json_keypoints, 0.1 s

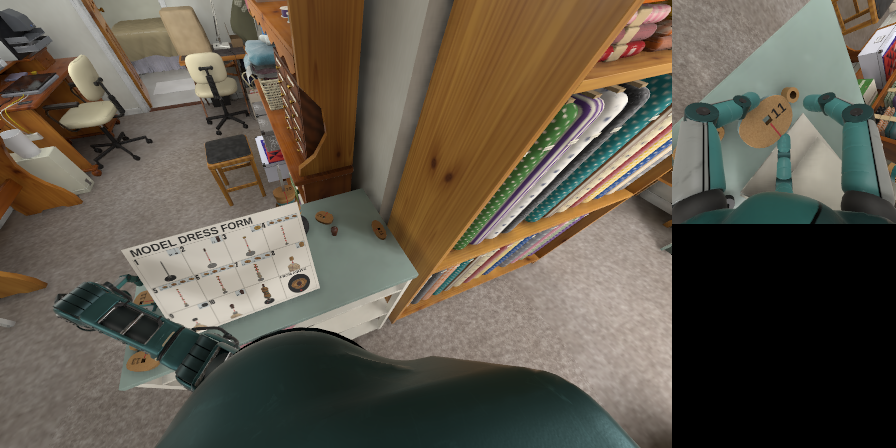R 543 388 852, 58 -10 -81, 24 -92 29, 61, tips 0 -41 152, 30 17 151, -35 20 152. Base. Head -24 52. Camera 98 -31 1492, 56 -25 -79, -41 -91 0
{"arm": {"points": [472.7, 400.9, 948.8, 532.8, 425.8, 840.2, 552.3, 351.2, 863.8], "thumb": [0.0, -40.8, 152.3], "index": [29.9, 17.3, 151.4], "middle": [-35.2, 20.3, 152.1]}, "base": [0.0, 0.0, 0.000], "head": [-0.421, 0.910]}

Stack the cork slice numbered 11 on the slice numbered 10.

{"arm": {"points": [500.1, 409.1, 960.9, 569.3, 426.5, 858.9, 581.7, 364.7, 878.1], "thumb": [0.0, -35.7, 151.3], "index": [29.7, 16.9, 150.6], "middle": [-29.0, 17.2, 150.8]}}
